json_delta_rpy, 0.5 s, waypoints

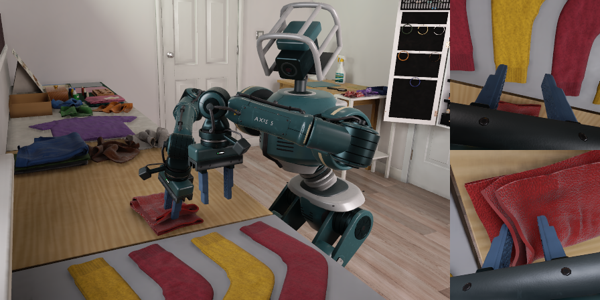R 506 44 840, 1 -31 -95, 5 -95 31, 33. L 491 263 963, -1 2 -100, 100 -6 -1, 46. Base. Camera 915 991 1337, -50 -81 -30, -85 52 1

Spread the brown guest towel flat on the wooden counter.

{"right": {"position": {"x": -2.0, "y": 47.7, "z": 4.1}, "rotation": {"roll": 12.9, "pitch": 1.1, "yaw": 0.1}}, "left": {"position": {"x": 0.0, "y": 0.1, "z": 0.0}}, "base": {"forward": -0.1, "left": 0.0, "turn_left": 0.0}}
